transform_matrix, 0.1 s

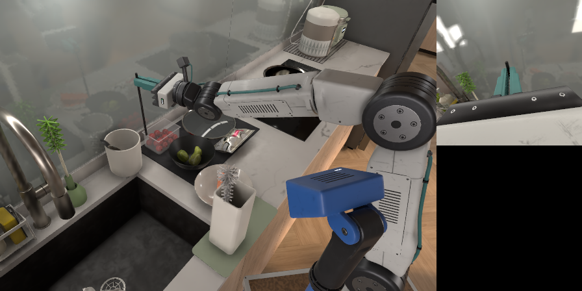R 729 532 367, 54 84 -3, 84 -53 5, 5. Camera -54 471 808, 74 -17 -65, -16 -98 8
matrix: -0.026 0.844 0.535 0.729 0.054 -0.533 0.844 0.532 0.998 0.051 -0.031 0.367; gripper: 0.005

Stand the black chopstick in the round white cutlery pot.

matrix: -0.058 0.892 0.447 0.723 -0.050 -0.450 0.892 0.559 0.997 0.029 0.071 0.361; gripper: 0.000
